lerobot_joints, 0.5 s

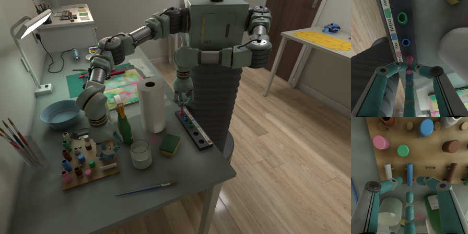R joints 80 49 -91 51 -118 95 -15, 575 -497 52, 0 0 -100, -98 19 0, 35, tips 0 -26 146, 22 13 147, -22 13 146. L joints 85 -15 -97 91 -125 100 27, 327 -188 87, -3 -1 -100, 66 -75 -1, 9, tips 0 11 146, 11 -7 146, -12 -7 146. Torso joints 326. Base. Camera 1094 -262 648, -76 4 -64, 6 100 0
{"right_j1.pos": 80.1, "right_j2.pos": 49.1, "right_j3.pos": -91.2, "right_j4.pos": 51.0, "right_j5.pos": -118.2, "right_j6.pos": 94.6, "right_j7.pos": -15.4, "right_grip.pos": 25, "right_thumb_x.pos": 0.0, "right_thumb_y.pos": -26.0, "right_thumb_z.pos": 146.4, "right_index_x.pos": 22.2, "right_index_y.pos": 12.7, "right_index_z.pos": 146.6, "right_middle_x.pos": -22.1, "right_middle_y.pos": 12.7, "right_middle_z.pos": 146.3, "left_j1.pos": 84.8, "left_j2.pos": -15.5, "left_j3.pos": -97.0, "left_j4.pos": 91.1, "left_j5.pos": -124.8, "left_j6.pos": 100.3, "left_j7.pos": 27.2, "left_grip.pos": 7, "left_thumb_x.pos": 0.0, "left_thumb_y.pos": 11.2, "left_thumb_z.pos": 146.3, "left_index_x.pos": 11.3, "left_index_y.pos": -6.6, "left_index_z.pos": 146.0, "left_middle_x.pos": -11.8, "left_middle_y.pos": -6.8, "left_middle_z.pos": 146.4, "t1.pos": 326.1, "forward.pos": 0.0, "left.pos": 0.0, "turn_left.pos": 0.0}

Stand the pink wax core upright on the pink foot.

{"right_j1.pos": 80.1, "right_j2.pos": 49.2, "right_j3.pos": -91.2, "right_j4.pos": 51.1, "right_j5.pos": -118.2, "right_j6.pos": 94.6, "right_j7.pos": -15.4, "right_grip.pos": 25, "right_thumb_x.pos": 0.0, "right_thumb_y.pos": -26.3, "right_thumb_z.pos": 146.4, "right_index_x.pos": 21.9, "right_index_y.pos": 12.8, "right_index_z.pos": 146.7, "right_middle_x.pos": -21.8, "right_middle_y.pos": 12.3, "right_middle_z.pos": 146.3, "left_j1.pos": 84.8, "left_j2.pos": -15.4, "left_j3.pos": -97.0, "left_j4.pos": 91.1, "left_j5.pos": -124.8, "left_j6.pos": 100.3, "left_j7.pos": 27.2, "left_grip.pos": 20, "left_thumb_x.pos": 0.0, "left_thumb_y.pos": 21.7, "left_thumb_z.pos": 146.5, "left_index_x.pos": 19.5, "left_index_y.pos": -11.2, "left_index_z.pos": 146.3, "left_middle_x.pos": -19.5, "left_middle_y.pos": -11.4, "left_middle_z.pos": 146.6, "t1.pos": 326.1, "forward.pos": 0.0, "left.pos": 0.1, "turn_left.pos": 0.0}
